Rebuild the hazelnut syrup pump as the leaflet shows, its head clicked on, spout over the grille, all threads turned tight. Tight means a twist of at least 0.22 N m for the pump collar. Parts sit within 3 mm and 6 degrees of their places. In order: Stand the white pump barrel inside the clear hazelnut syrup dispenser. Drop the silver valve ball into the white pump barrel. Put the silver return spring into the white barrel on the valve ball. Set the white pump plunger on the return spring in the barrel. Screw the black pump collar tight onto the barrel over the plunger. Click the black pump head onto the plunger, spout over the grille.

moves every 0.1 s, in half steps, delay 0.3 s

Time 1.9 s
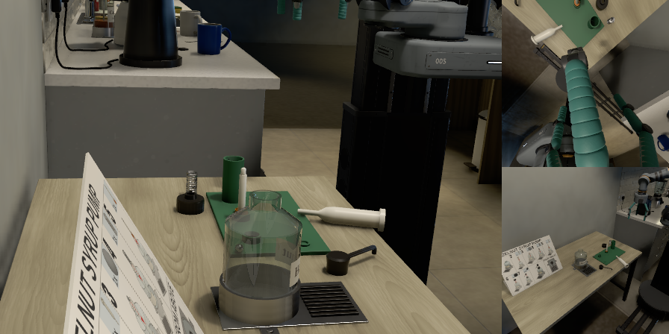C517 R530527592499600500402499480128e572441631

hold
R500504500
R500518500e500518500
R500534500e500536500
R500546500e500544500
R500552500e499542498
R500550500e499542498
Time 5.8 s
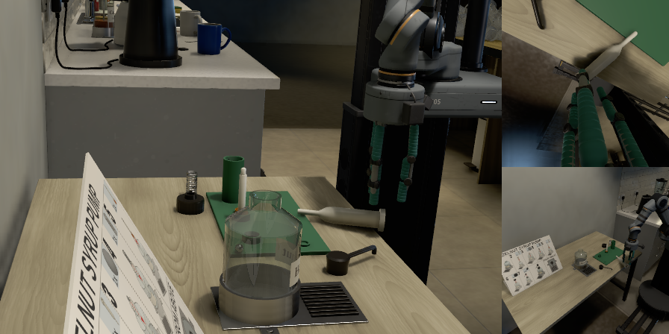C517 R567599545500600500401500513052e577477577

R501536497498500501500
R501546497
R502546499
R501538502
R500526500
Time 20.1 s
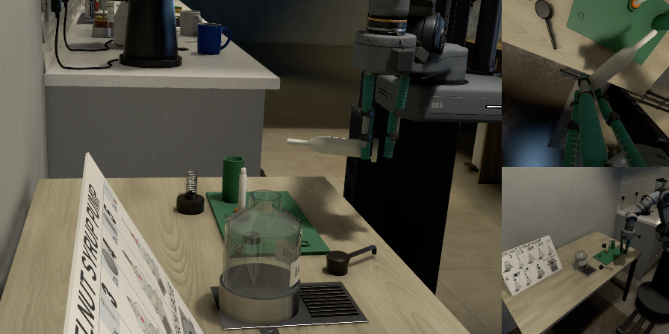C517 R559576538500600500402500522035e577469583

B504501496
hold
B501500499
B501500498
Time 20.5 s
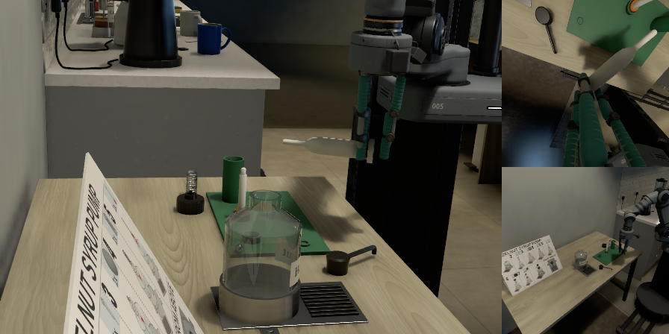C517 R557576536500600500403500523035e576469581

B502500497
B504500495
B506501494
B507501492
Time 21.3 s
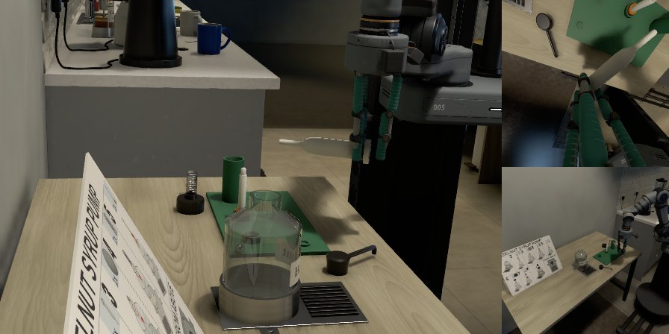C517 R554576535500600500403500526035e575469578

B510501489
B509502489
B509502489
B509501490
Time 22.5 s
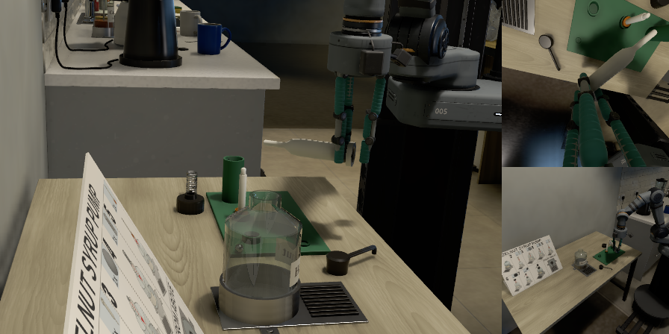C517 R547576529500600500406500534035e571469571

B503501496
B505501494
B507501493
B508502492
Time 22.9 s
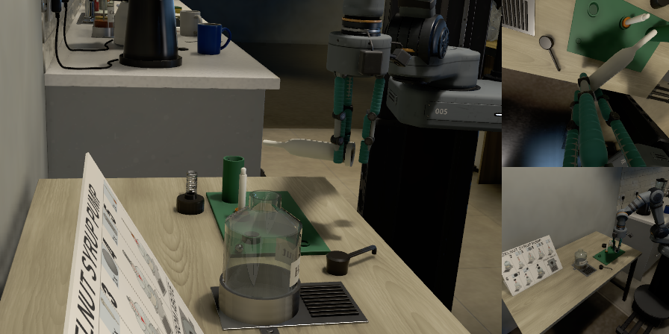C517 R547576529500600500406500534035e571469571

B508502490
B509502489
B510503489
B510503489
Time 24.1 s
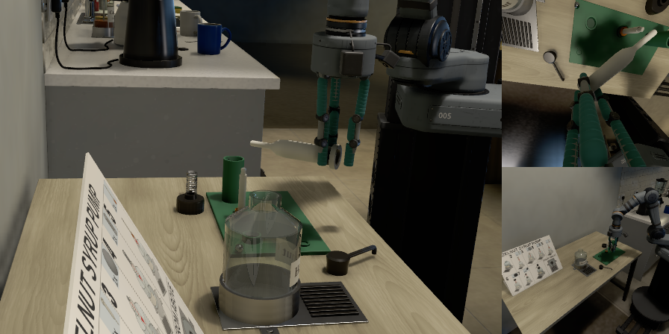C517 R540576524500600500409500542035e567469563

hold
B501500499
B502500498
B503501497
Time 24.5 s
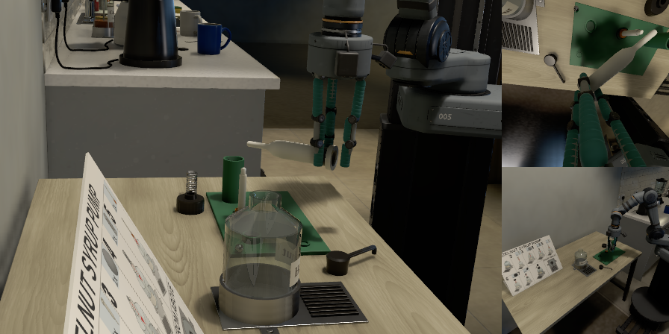C517 R539576523500600500410500544035e566469562

B504502495
B506502493
B507502492
B508503491
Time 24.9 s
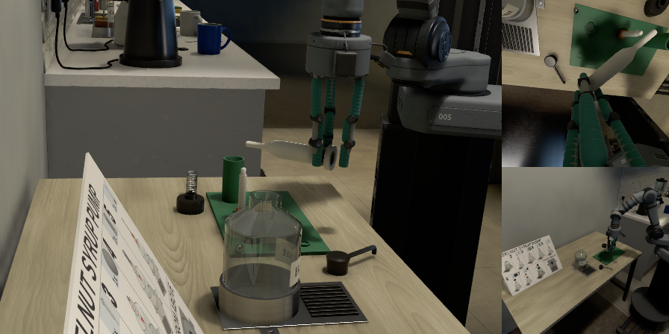C517 R538576523500600500410500544035e566469562

B509503490
B509503489
B509503489
B509503489
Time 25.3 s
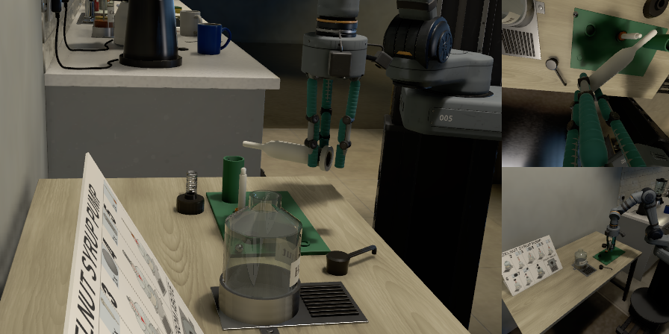C517 R536576521500600500412500547035e565469559

B509504489
B509504490
B508503491
B507503491
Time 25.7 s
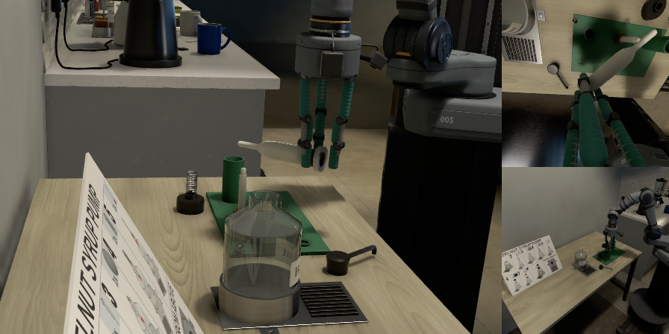C517 R533576520500600500413500550035e564469557

B506503492
B505502494
B504501496
B502501497
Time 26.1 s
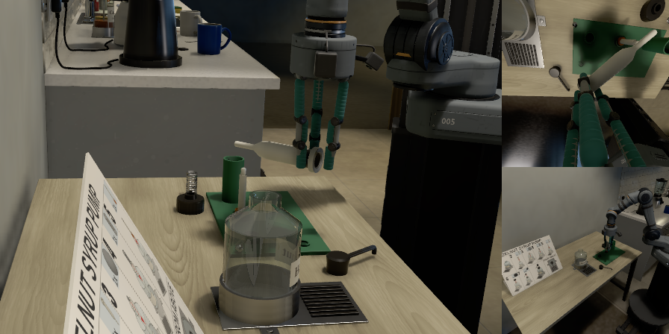C517 R531576519500600500415500552035e563469555

hold
B501500499
B502501498
B504502496
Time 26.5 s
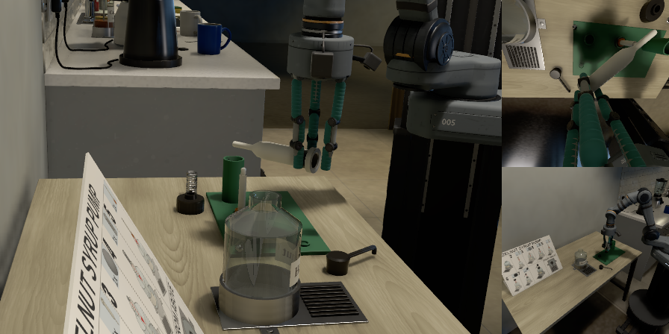C517 R530576518500600500415500553035e562469554

B505502494
B506503493
B507503491
B508504490
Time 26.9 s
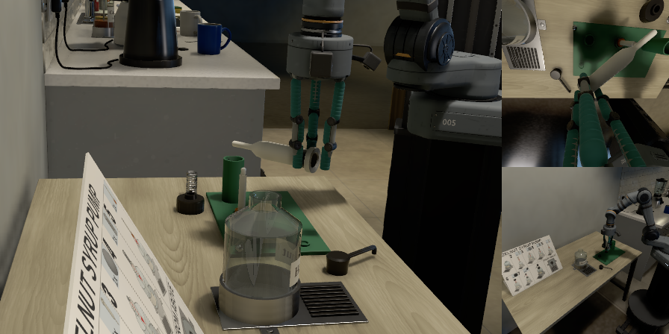C517 R530576518500600500416500554035e562469553

B509504490
B509504489
B509505489
B509505489
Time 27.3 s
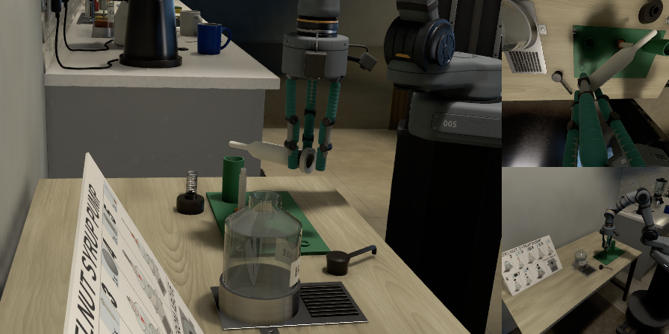C517 R528576516500600500417500556035e561469551

B509504489
B508504489
B507504490
B506504492
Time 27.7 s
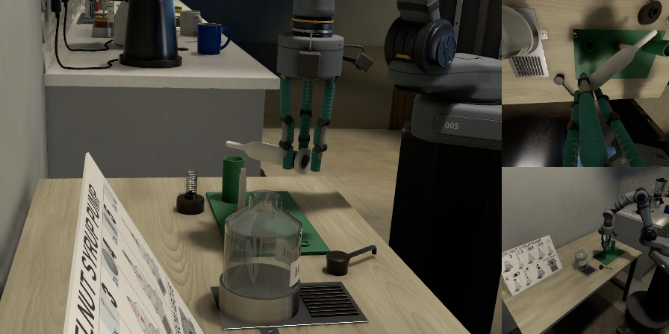C517 R525576515500600500419500559035e560469549

B505503494
B505502495
B503502496
B502501497
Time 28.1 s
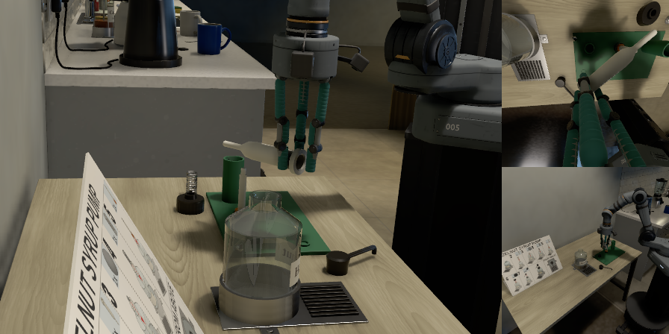C517 R524576514500600500421500561035e559469547

hold
B501501499
B502502497
B503502495
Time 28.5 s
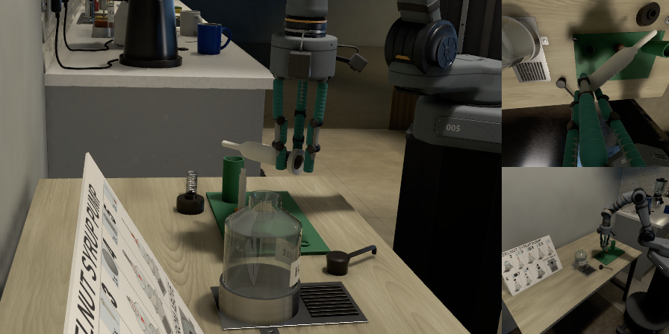C517 R523576514500600500421500562035e559469546

B505502494
B506503493
B507505491
B507505490
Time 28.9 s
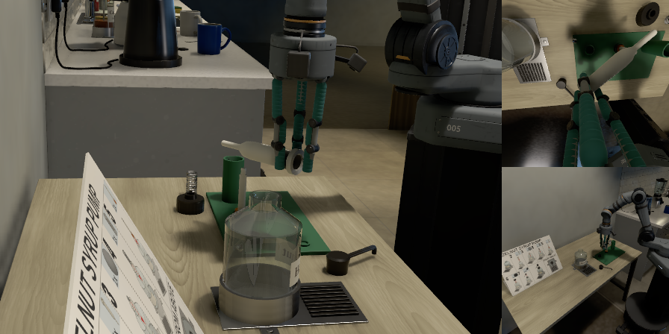C517 R522576514500600500422500563035e558469546

B508505489
B508505489
B508505489
B508505489
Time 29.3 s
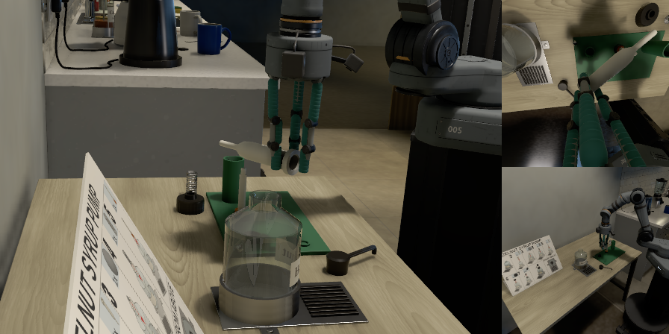C517 R521576513500600500424500565035e558469544

B508506489
B508505490
B507504491
B505505492
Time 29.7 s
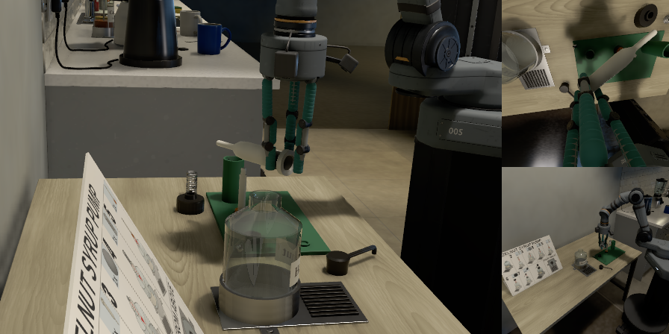C517 R519576512500600500426500568035e557469542

B505504493
B504502494
B503502496
B502501498
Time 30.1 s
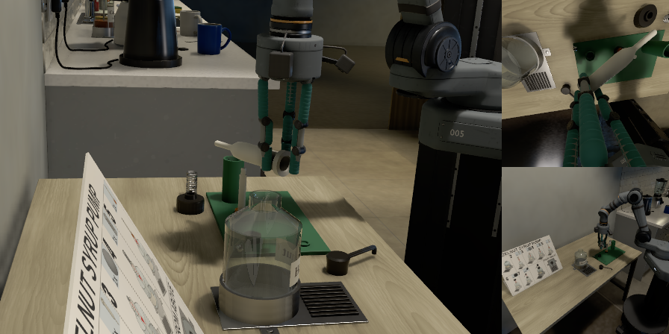C517 R518576512499600500428500570035e556469540

hold
B501501498
B502502496
B504503494
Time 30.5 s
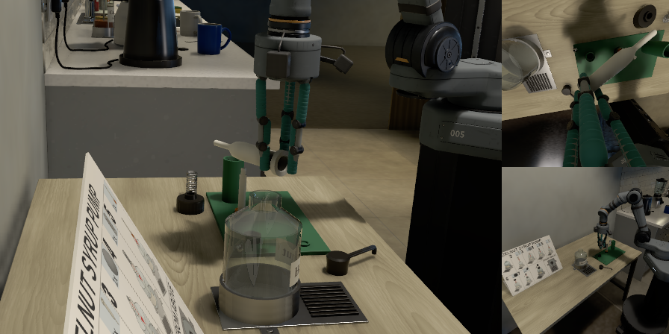C517 R517576511500600500429500570035e556469540

B506504492
B507505490
B507506490
B507506490
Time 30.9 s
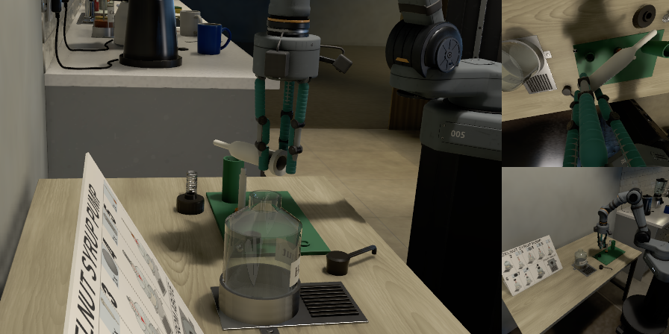C517 R516576511500600500430500571035e556469539

B507506489
B506505489
B506504491
B505504493
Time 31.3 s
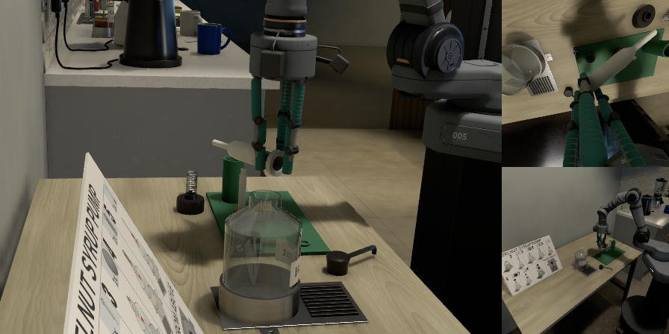C517 R515576511500600500432500574035e555469537

B503504495
B502502497
hold
hold
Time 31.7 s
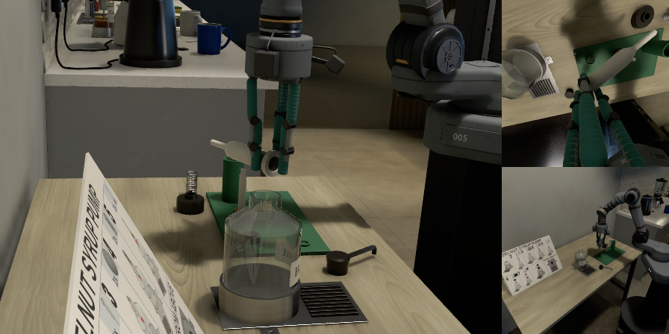C517 R514576510500600500434500575035e555469536

hold
hold
hold
hold
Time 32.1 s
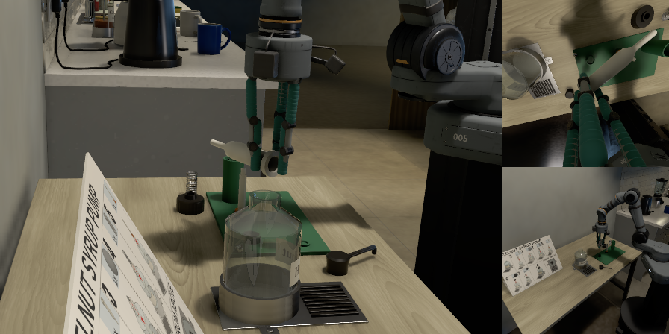C517 R514576510500600500434500575035e555469536

hold
hold
hold
hold
hold
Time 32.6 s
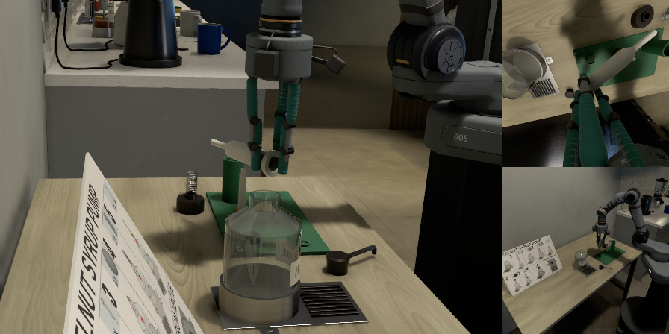C517 R514576510500600500434500575035e555469536

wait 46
R500480500
R500460500499500498500
R501452497492502495500
R500450493482504490500
R500448488473506484500
R500448486467506481500
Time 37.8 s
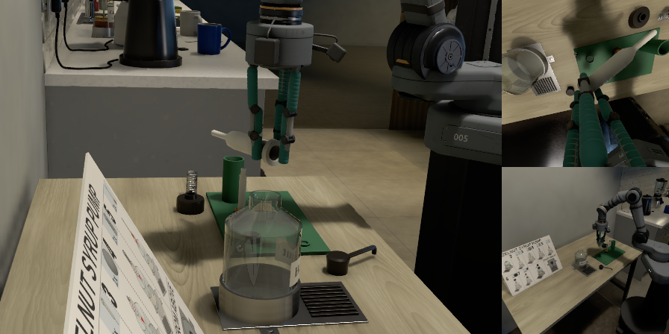C517 R514569510501600497435502576035e557467538

R499450479464506480500
R497452473464506480500
R497454469464506480500
R497454466463508479500
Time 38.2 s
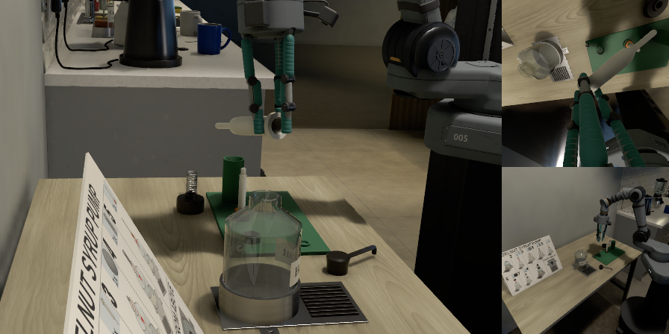C517 R514558507513596474440528575035e555467547

R497458462464508478500
R496460457464506478500
R494464454464506478500
R494468454464506478500
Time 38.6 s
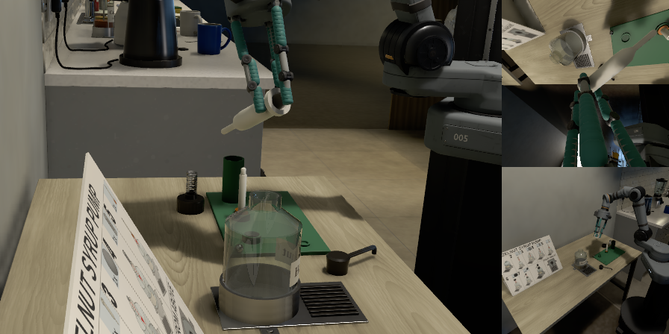C517 R514548499525583449450556566035e548469552

R496472453466504477500
R495474451467504478500
R496476448466506477500
R496478448466506477500
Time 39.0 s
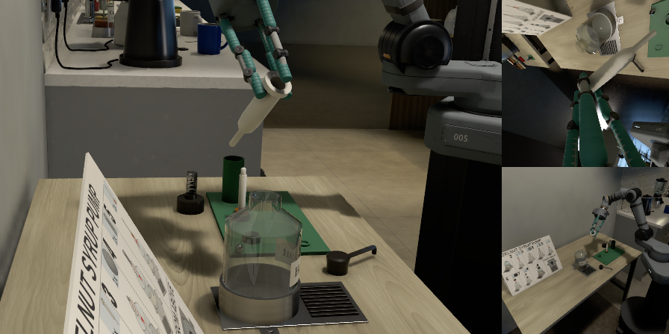C517 R513540489536561429464579550035e539474554

R494478449466504477500
R496478448466502477500
R496482448466502477500
R496484448469502477500
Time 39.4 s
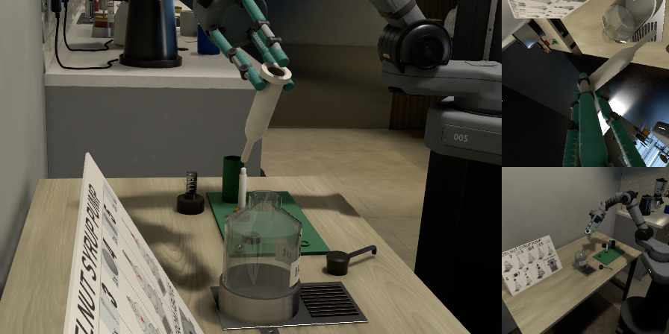C517 R511535478542534416480594528035e530481552

R495492458475502480500
R496502472481502486500
R499504484
R500502493
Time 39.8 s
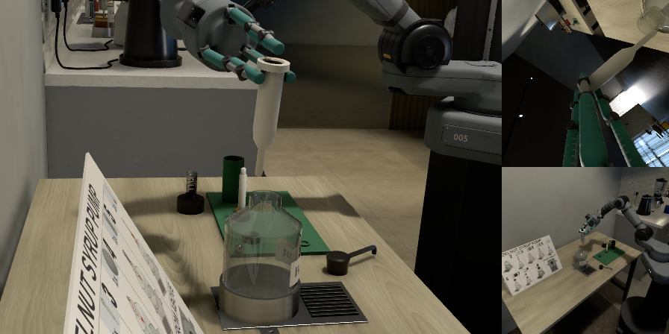C517 R510532467545507411497600506035e521491546

R501500497500500500500
R500500500
hold
hold
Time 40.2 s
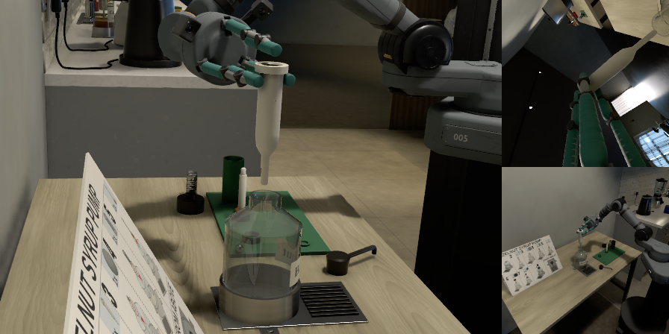C517 R510532465545501411500600501035e520494544

hold
hold
hold
hold
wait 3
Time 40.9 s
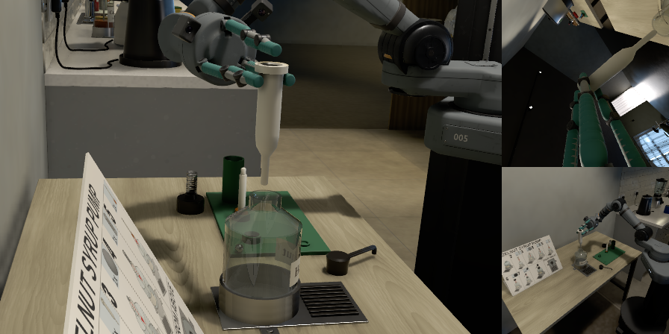C517 R510532465545501411500600501035e520494544

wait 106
R502520499
R503542501
R503558501
R503566501
R503570501
R502572499
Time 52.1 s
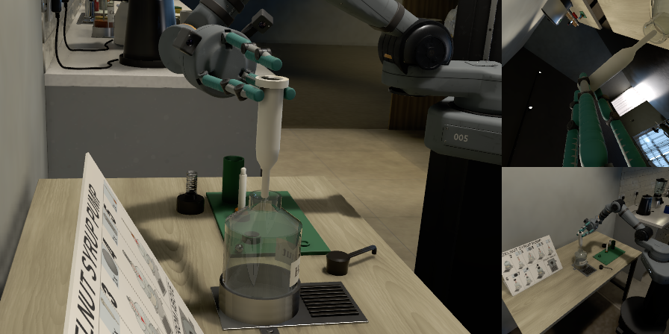C517 R510540465545501411500600501035e517498544

R500572500
R500570500
R500558500
R500544500
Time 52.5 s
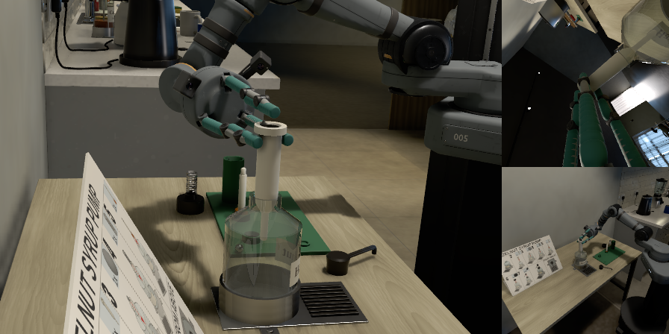C517 R511556465545501411500600501035e512509542

R501530502
R501522502
hold
R500504500500500500529
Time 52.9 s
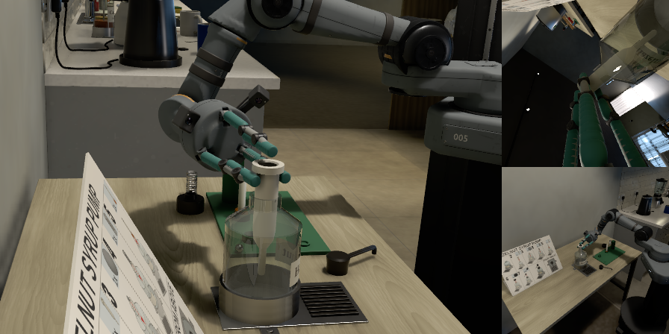C517 R511566465545501411500600501035e509518541

hold
hold
hold
hold
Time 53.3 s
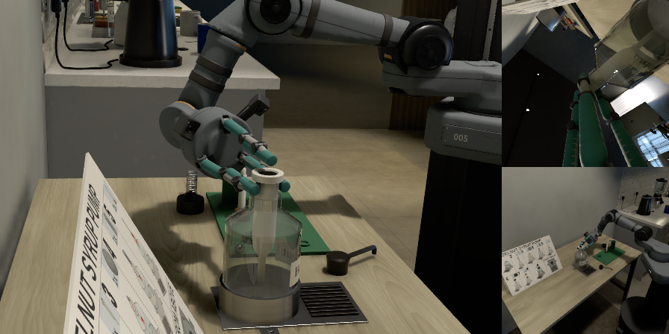C517 R511568465545501410500600501040e509519541

hold
hold
hold
hold
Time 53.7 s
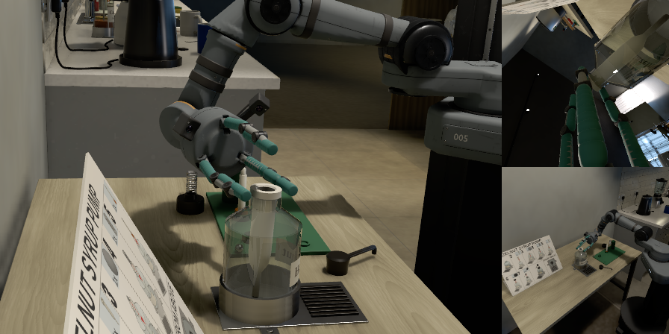C517 R511568465545501410500600501064e509519541

hold
hold
hold
hold
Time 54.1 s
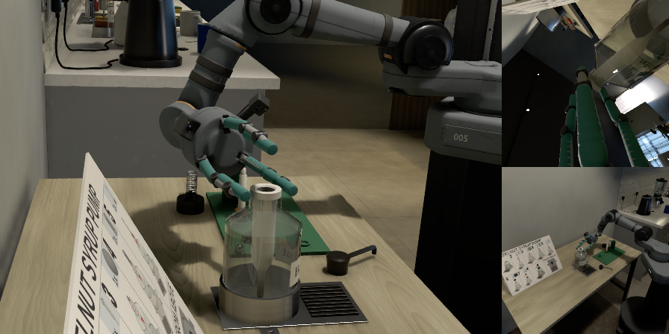C517 R511568465545501410500600501064e509519541

R494488513
R487478525502500499500
R487484535507500500500
R489498538514500503500
R491514541530500507500
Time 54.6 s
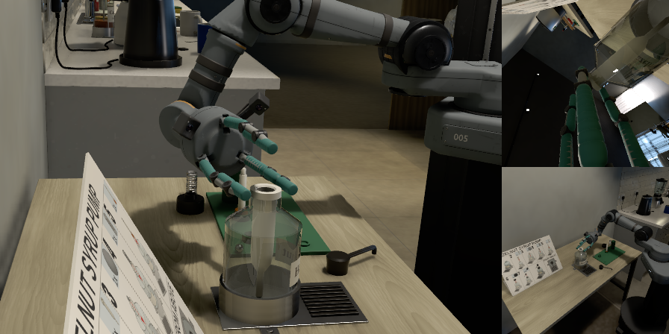C517 R510566467544501410500600501064e509517543

R493528545546500509500
R495536544552502512500
R495540544554504513462
R495540544554506513500
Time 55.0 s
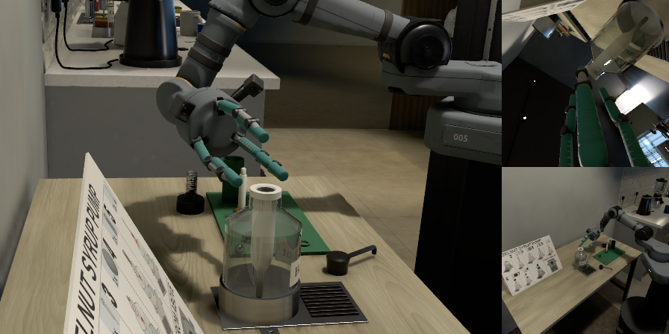C517 R507567475544518412497598518064e511506549

R495540544554506513500
R494540542554508513500
R494542542554508513500
R494544542555510515500
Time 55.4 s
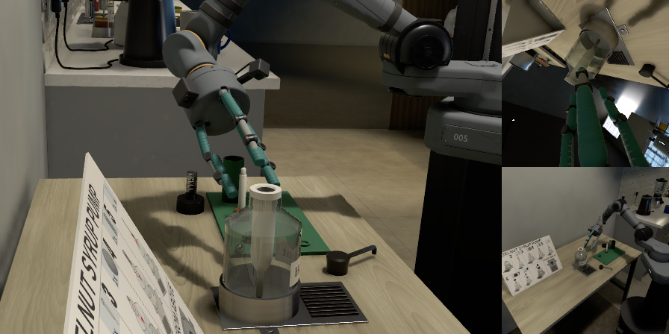C517 R506576485537555425490583556053e520492549

R495544541553512516500
R496544538551512517500
R495544537552512519500
R495546534552512519500
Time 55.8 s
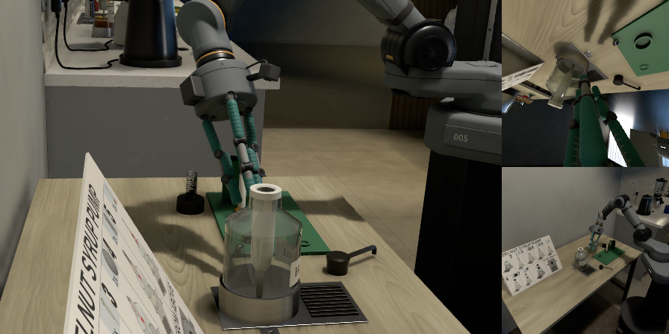C517 R504585495524583450489553584026e529483542

R497548528551512520500
R497542518540510517500
R499532510527506513500
R502520506516504506500
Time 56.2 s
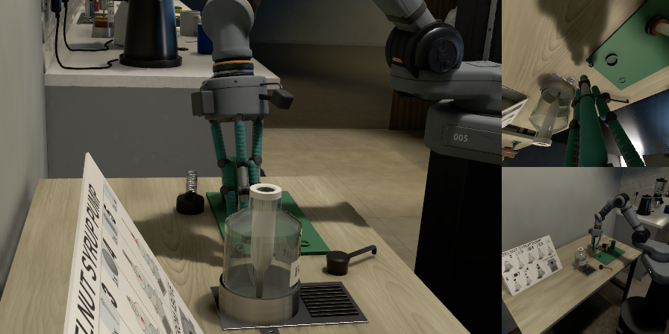C517 R503595503509598483493517598026e535481530

R501510502
hold
R501502502
hold
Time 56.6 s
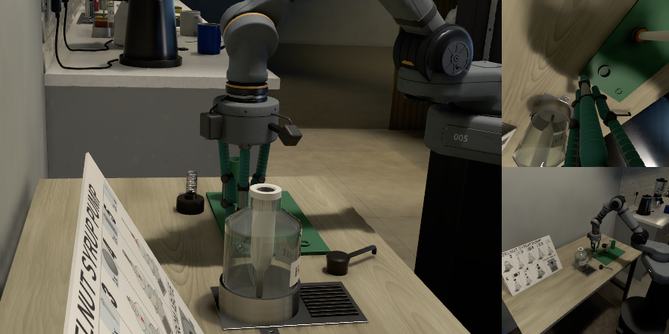C517 R503601505500600500498500600026e536483523

hold
R500512500501500502500
R499526498500500504500
R499532498
R499530498
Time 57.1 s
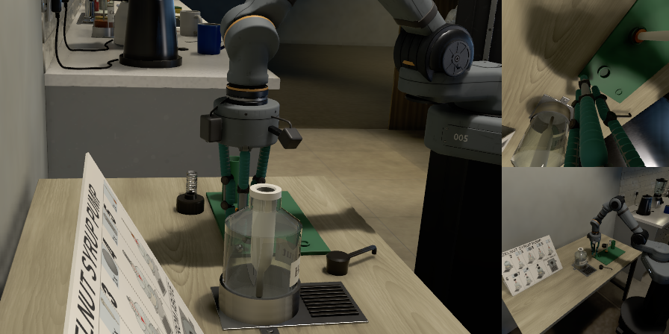C517 R503602505500600500498500600026e536484522

R500526500
R500518500
R500508500
hold
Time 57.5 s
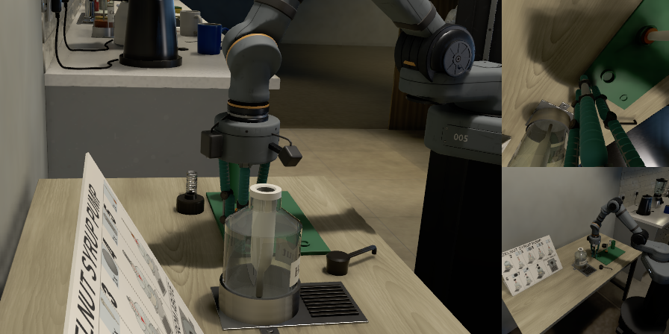C517 R502609505499600500497499600026e533487520

R500500500
R500500500500500500483
hold
hold
hold
